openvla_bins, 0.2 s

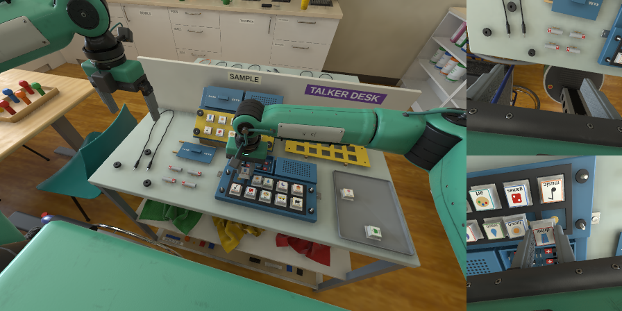R 38 48 610, 0 66 75, -98 -15 13, 27. L -249 -111 476, 0 65 76, 97 20 -17, 110. Base. Camera 568, 0 -65 -76

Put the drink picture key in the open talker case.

119 127 128 128 133 133 49 128 128 128 128 128 128 255 128 128 128
